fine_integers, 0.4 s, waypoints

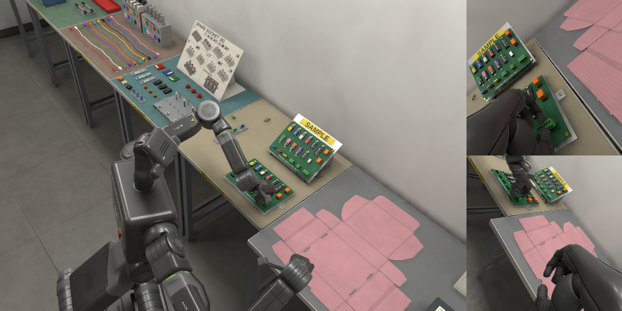R 412 -401 152, 0 0 -100, 71 71 0, 5, tips 18 32 107, 18 61 108, 7 44 75, -10 40 66, -21 39 59. L 507 -5 36, 0 0 -100, -95 -32 0, 2, tips 18 -34 106, 18 -57 108, 7 -45 62, -10 -43 56, -22 -42 51. Base. Camera -55 -916 1346, 29 65 -70, 93 -36 5
41209,-40081,15179,12025,29016,44,515,1771,3244,10664,1810,6136,10785,651,4382,7469,-975,4035,6605,-2139,3916,5943,50743,-506,3556,-25547,18267,4,232,1773,-3410,10611,1835,-5747,10798,673,-4539,6221,-985,-4285,5551,-2206,-4171,5056,0,0,0

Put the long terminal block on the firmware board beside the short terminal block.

41222,-40077,15174,12026,29022,49,572,1779,3217,10650,1809,6141,10775,567,4313,7463,-983,3974,6659,-2149,3877,5917,50719,-553,2672,-25555,18261,5,0,1891,-4251,10222,1980,-4938,10309,675,-4541,6212,-1003,-4222,5606,-2172,-4172,5060,0,3,0
